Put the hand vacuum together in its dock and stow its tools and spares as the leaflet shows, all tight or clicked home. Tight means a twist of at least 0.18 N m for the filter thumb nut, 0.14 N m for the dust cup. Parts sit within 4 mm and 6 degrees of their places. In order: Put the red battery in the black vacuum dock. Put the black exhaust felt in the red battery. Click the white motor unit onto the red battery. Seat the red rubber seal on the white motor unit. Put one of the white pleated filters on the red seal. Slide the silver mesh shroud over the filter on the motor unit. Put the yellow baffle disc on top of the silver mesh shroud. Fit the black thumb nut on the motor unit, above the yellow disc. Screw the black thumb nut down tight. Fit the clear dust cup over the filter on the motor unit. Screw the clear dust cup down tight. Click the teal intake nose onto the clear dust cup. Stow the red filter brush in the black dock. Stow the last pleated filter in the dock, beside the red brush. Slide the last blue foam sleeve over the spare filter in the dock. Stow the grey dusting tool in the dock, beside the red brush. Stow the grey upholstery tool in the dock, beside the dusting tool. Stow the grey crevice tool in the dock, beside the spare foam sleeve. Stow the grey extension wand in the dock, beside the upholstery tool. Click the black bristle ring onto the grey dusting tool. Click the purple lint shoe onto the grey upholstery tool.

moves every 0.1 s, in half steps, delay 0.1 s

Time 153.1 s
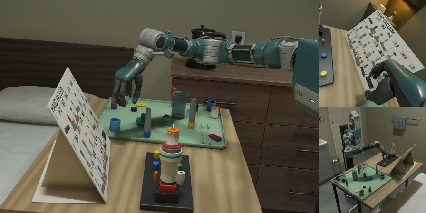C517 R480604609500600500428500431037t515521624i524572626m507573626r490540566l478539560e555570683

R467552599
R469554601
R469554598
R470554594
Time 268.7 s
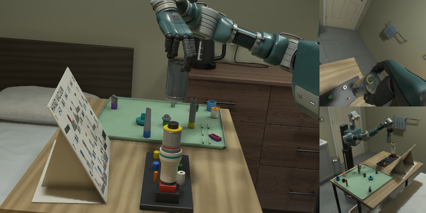C517 R517554540500600500553500415051t515513624i524579625m506579625r490542556l478542551e538535624

R497522402500486500500e535492369
R499526429501490501500e536492398
R498520459500492503500
R500510483
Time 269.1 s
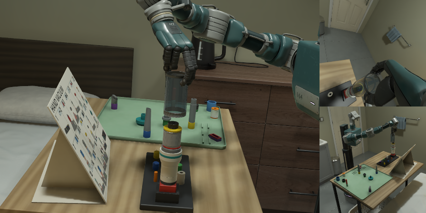C517 R516558519501600501562500421051t515513624i524579625m506579625r490542556l478542551e545534596

hold
hold
hold
R506500500
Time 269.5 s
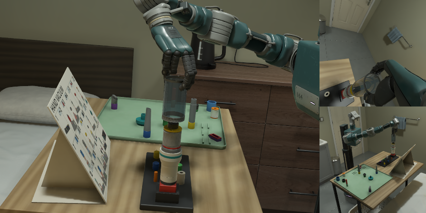C517 R515559518500600500563500422051t515513624i524579625m506579625r490542556l478542551e546534594

R506500500
R506508500t502518497i498490499m500492499r500501500
R506524500501500501500
R506534500504500501500
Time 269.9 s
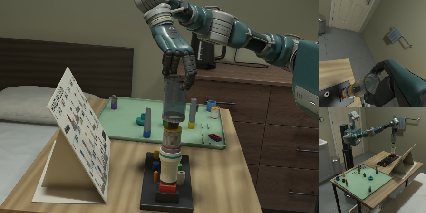C517 R516560517500600500563500422051t515513624i523579625m506579625r490543556l478542551e545535596

R504532501
R504526501
R504524501
R503526500
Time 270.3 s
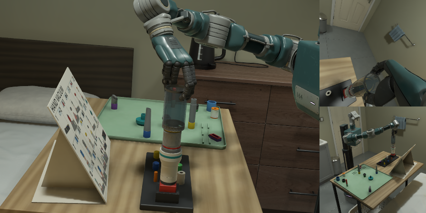C517 R516566518499600502563502422051t516513624i523580625m506579625r490543556l478542551e543538597

R503534500
R503540500
R503538500e494518511
R504528501e496510507
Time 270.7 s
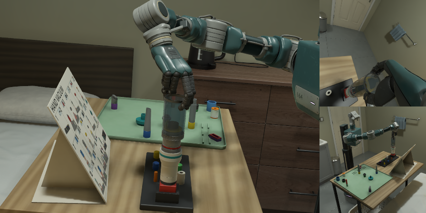C517 R516572517499600502563502422051t516513624i523580625m506579625r490543556l478542551e542542599

hold
hold
hold
hold
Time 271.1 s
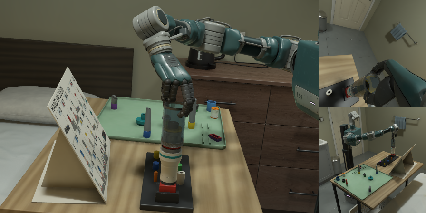C517 R516576518500600502563502422051t516513624i523580625m506579625r490543556l478542551e541543600

hold
Rt500518498
R504500501
hold
R504500501
hold
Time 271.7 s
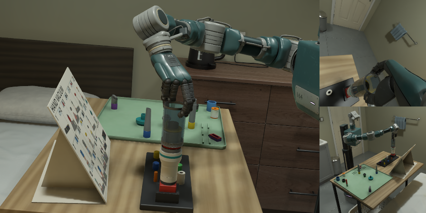C517 R516576518499600502563502422051t515513624i523579625m506579625r490543556l478542551e541543601

hold
R504502501497500500500
R506506503497504500500
R504508501497516500500
R503506500500530500500
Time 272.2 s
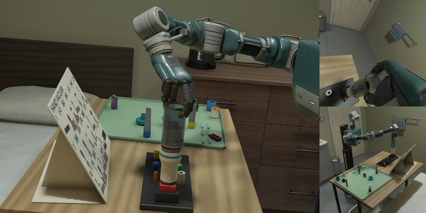C517 R516577518500600501562501422051t515513624i523579625m506579625r490543556l478542551e540543602

R504504499500538500500
R504504499499540501500
R504502499499540501500
R501502499500540500500e498484534
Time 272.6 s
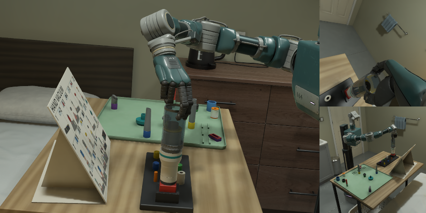C517 R516578518499600500540501408051t515513624i523579625m506579625r490543556l478542551e538543613

R503500497500540500500
R504502499500538500500
R504502499500524500500
R503502500500510500500
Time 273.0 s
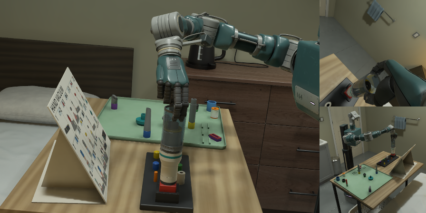C517 R516579518500600501514501401051t515513624i523579625m506579625r490543556l478542551e538539618

hold
hold
hold
R501502499
R500504500497506500500t501517498m501493499
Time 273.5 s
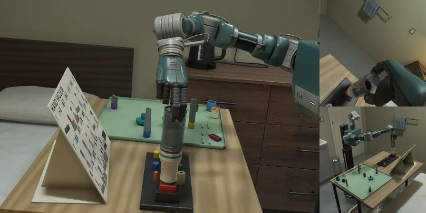C517 R516579518500600501512501401051t515513624i523579625m506579625r490543556l478542551e538539618

R501502499497536500500t501516498i499491499e506466517
R503500500500570500500
R506500500500590500500e531404511
R506500497500594500500
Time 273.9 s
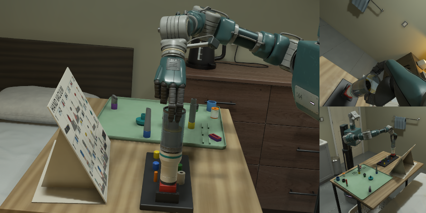C517 R516580518500600500481500402051t513513624i523579625m507579626r490543556l478542551e541528622

R506500497500594500500
R504500496500596500500e556414443
R504500496500600500500t503515498
R503500497500608500500e536474420
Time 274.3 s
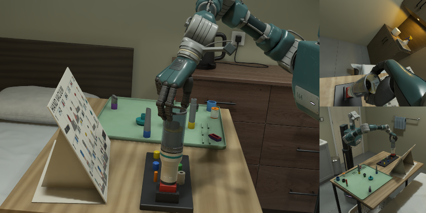C517 R516580518501600500426500433051t513513624i523579625m507579626r490543556l478542551e551511613

R503500497501614501500e508524421
R501502499501618501500e489564417
R501502499500618500500e486586405
R503500497501620499500e495602400
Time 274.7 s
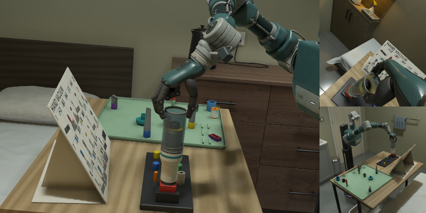C517 R516580518500600499400500504051t514513624i523579625m507579626r490543556l478542551e551519597

R504502499501618499500e511600394
R507502501501588499500
R509502503503544500500
R506502503
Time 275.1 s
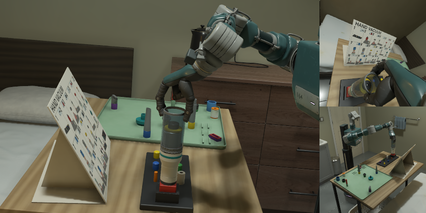C517 R516580517500600499423500563051t514513624i523579625m507579626r490543556l478542551e553532584

hold
hold
hold
Rt502510499i500494499m500496499
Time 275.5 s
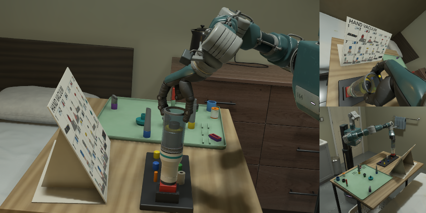C517 R516580518500600500426499567051t515513624i523579625m507579626r490543556l478542551e554532582

R503500500499492499500t500502500i500499500m500499500
R503500500499454499500t500499500i500501500m500501500
R501500501500414500500t499499500i499501500m500501500e453496583
R503500503500390500500t499498500i500502500m500502500
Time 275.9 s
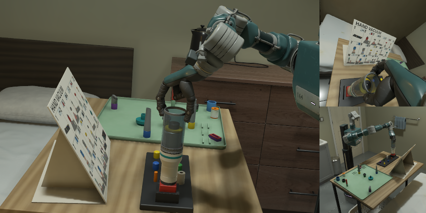C517 R516580517500600500410500544055t515511624i523581625m507581626r490543556l478542551e549531590

R503500503500384500500t500497500i500502500m500502500
R503496500499384501500t500495500i500505500m500506500r500499502l500499501
R503496500497384500500t500497500m500505500r500500504l500498505
R501498501499384499500r500499504l500499504e469538592
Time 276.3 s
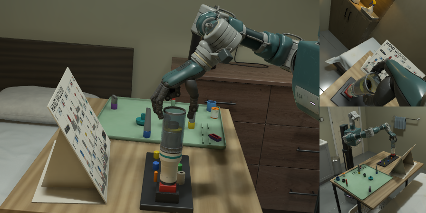C517 R516580518500600501406500466064t515507624i523586625m506586626r490542558l478540552e541534610

R500500503500384500500r500497504l501498504
R500500500499390501500r500497504l501499504
R500500500499396499500r500499505l501500504e486550528
R500500497499400499500i501500500
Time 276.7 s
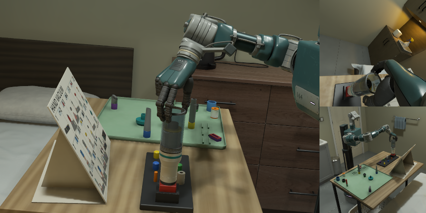C517 R516580518500600501456501410065t515507624i523587625m506587626r490540564l479539558e537543621

R500500497499400499500m500499500e496544482
R501502499500396500500l500500501
R500500500500392500500
R504502499500394500500
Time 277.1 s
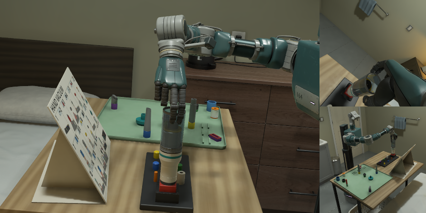C517 R516580518500600500525501403064t515507624i524587625m506586626r490540566l479539559e536551614

R506502497500406500500e526498399
R504502499500418500500e536468398
R503498500501434501500
R503496500e530472440
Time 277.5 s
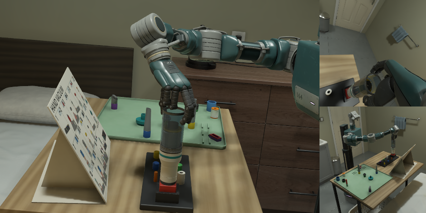C517 R516580518501600500571499429064t515507624i524587625m506586626r490540566l479539560e540550600

R506498500500490500500e513486481
hold
R503500503500502500500
hold
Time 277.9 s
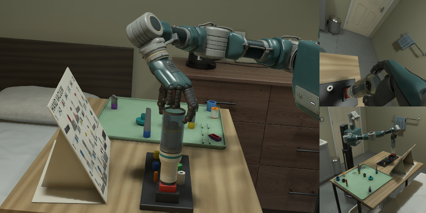C517 R516580518501600500577499436064t515507624i524587625m506586626r490540566l479539560e543546594

hold
R503500500t500501500i500499500m500499500
R501500501500502500500t500505500i500495500m500495500
hold
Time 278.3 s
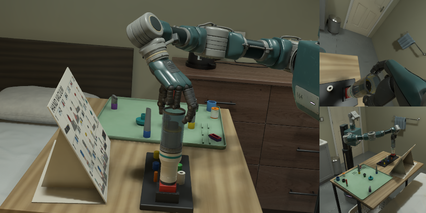C517 R516580518500600500576500435062t515508624i524585625m506585626r490540566l479539560e544546593

R504500501500508500500t500505500i500495500m500495500
R504500501501534501500t500504500i500495500m500495500
R504500501501562501500t500499500i500495500m500495500
R503498503499582501500t501500500i499500500m500499500
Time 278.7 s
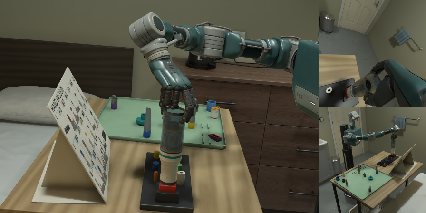C517 R516580518500600501561501421054t514511624i524579625m506579626r490540566l479539560e540546603

R503498503497596500500t502506500i499499500m500498499l500500499e479476602
R503498500497604500500t502514499i499497500m500496499r500500497l500500497e494446589
R504498499497604500500t502516498i500493499m500493498
R506498497499600501500r500500497l501500497e520412534
